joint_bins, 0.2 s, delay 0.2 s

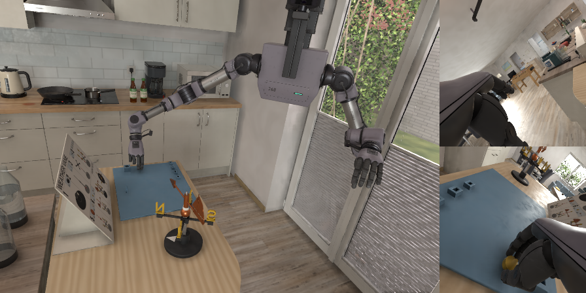R joints 1 55 46 103 -63 -94, 306 -650 28, 0 0 -100, 79 61 0, 22, tips 15 27 125, 22 65 126, 5 64 126, -11 40 66, -27 38 59. L joints -8 32 133 20 -50 15, 500 313 332, 54 -9 -84, -82 16 -54, 96, tips 15 12 123, 26 -105 124, 5 -106 125, -16 -106 122, -40 -102 103. Torso joints 670. Base. Camera 1372 87 765, -87 -25 -42, -33 94 11

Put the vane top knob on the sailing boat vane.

117 135 142 135 132 135 10 128 130 127 128 127 127 128 127 128 128 128 127 128 128 127 128 128 128 128 128 128 255 128 128 128 128 128 128 128 128 128 128 128 128 128 128 128 128 128 128 128
